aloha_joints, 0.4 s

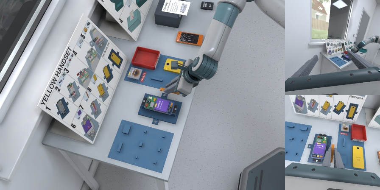R joints 102 36 -108 118 -120 74 91, 658 -160 71, 53 -3 -85, -5 -100 1, 11. L joints 4 45 52 118 -68 79 -11, 472 464 287, 72 -69 -7, -65 -71 27, 128. Torso joints 596. Base. Camera 444 546 1407, 20 -43 -88, -96 -26 -10
[0.071, 0.789, 0.904, 2.066, -1.193, 1.385, -0.198, 1.00, 1.774, 0.636, -1.889, 2.058, -2.096, 1.295, 1.591, 0.08, 0.596, 0.000, 0.000, 0.000]

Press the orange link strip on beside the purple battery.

[0.070, 0.787, 0.905, 2.068, -1.193, 1.386, -0.199, 1.00, 1.746, 0.525, -1.875, 1.973, -2.098, 1.302, 1.627, 0.04, 0.598, 0.000, 0.000, 0.000]
